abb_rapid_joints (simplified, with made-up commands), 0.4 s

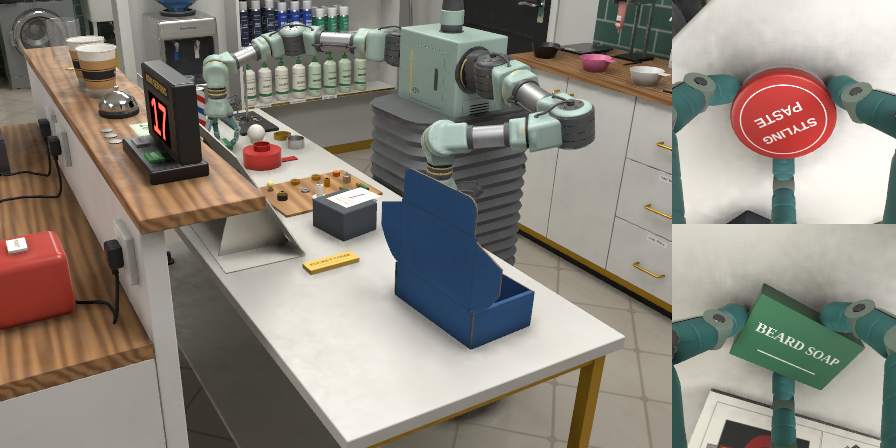R joints 93 57 -112 62 -104 87 72, 535 -526 798, 0 0 -100, 8 100 0, 56, tips 0 -36 146, 32 18 146, -32 18 146. L joints 77 80 -90 126 -129 96 100, 343 393 798, 0 0 -100, 13 99 0, 66, tips 0 41 146, 36 -20 146, -36 -21 146. Torso joints 283. Base. Camera 1294 1603 1531, -44 -79 -42, -87 49 0
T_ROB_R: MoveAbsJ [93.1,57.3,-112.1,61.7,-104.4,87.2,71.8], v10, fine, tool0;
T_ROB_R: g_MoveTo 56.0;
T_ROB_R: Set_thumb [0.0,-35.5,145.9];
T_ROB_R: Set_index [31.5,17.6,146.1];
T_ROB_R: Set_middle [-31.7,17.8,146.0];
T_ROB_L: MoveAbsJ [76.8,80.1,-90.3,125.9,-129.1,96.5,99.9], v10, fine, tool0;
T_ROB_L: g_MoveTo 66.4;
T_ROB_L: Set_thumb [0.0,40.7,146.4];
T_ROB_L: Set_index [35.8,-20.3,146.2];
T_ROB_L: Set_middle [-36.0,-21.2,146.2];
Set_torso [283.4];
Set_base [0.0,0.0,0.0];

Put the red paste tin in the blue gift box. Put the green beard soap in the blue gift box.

T_ROB_R: MoveAbsJ [98.1,58.1,-113.1,63.3,-106.0,92.1,70.5], v80, fine, tool0;
T_ROB_R: g_MoveTo 41.2;
T_ROB_R: Set_thumb [0.0,-28.0,143.6];
T_ROB_R: Set_index [19.4,12.1,142.8];
T_ROB_R: Set_middle [-20.6,12.3,142.7];
T_ROB_L: MoveAbsJ [81.1,80.9,-87.7,127.0,-127.4,103.3,96.6], v80, fine, tool0;
T_ROB_L: g_MoveTo 52.0;
T_ROB_L: Set_thumb [0.0,32.2,145.2];
T_ROB_L: Set_index [24.3,-13.9,143.5];
T_ROB_L: Set_middle [-23.8,-13.5,143.5];
Set_base [0.0,0.1,0.0];
